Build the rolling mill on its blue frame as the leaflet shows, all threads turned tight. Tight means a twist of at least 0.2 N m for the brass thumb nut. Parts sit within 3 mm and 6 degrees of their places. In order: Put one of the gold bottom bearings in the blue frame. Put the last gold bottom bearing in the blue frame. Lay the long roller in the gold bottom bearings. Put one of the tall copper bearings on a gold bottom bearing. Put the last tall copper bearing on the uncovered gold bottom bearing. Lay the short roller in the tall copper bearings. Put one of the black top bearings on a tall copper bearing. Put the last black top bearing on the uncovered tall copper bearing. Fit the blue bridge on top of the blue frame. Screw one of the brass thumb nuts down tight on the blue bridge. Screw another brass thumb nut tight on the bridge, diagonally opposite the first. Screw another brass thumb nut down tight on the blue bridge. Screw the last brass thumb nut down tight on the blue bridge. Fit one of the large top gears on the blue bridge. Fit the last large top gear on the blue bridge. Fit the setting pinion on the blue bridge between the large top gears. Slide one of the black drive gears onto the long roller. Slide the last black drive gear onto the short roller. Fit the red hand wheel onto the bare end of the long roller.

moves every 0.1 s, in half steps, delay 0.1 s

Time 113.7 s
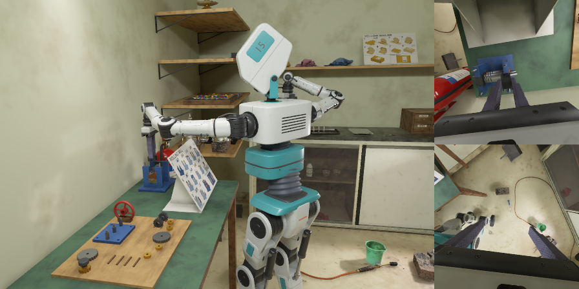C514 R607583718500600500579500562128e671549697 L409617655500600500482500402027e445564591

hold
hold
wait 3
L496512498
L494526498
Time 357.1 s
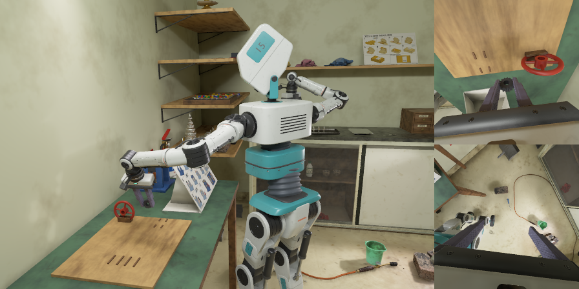C514 R612583717500600500581500558128e675549692 L417644570511590542402502520035e474570510

L427472595e415476569
L439474603
L453478610
L475486616
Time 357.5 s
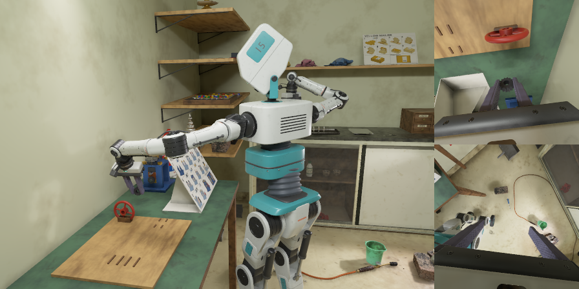C514 R612583717500600500581500558128e675549692 L403638592511590541402503519035e456564526

L495490620
L509492622502498504500
L517496620
L519496610502500502500
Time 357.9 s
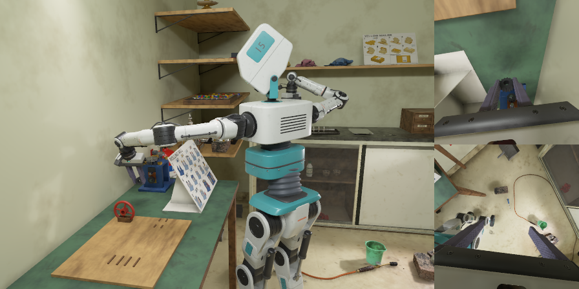C514 R612583717500600500581500558128e675549692 L402636619509591542402501518035e448560541

L517500598
L511508572e484490552
L508516546e490494536
L504512526e494498522
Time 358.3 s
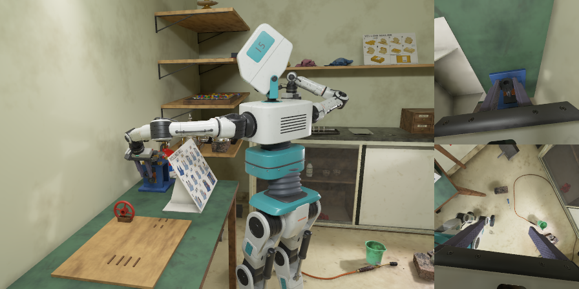C514 R612583717500600500581500558128e675549692 L405638638509590542402501519035e444558553

L502506512
L502500504
hold
hold
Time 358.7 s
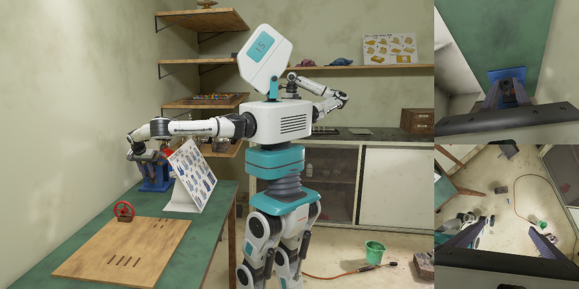C514 R612583717500600500581500558128e675549692 L406639641509590542402501518035e443558554

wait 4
L500500502
L502500508498500502500
L502502510
L502500512498498500500
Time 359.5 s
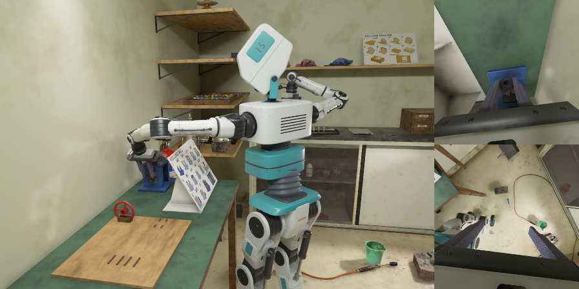C514 R612583717500600500581500558128e675549692 L406639642508591541402500519035e443558555

L502500512
L502500512
L502500510
L502498510
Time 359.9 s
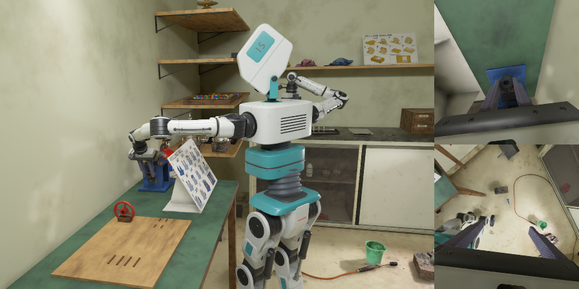C514 R612583717500600500581500558128e675549692 L407639644508591541402501518035e443558557

L502498512
L502498512
L502498512
L502498510
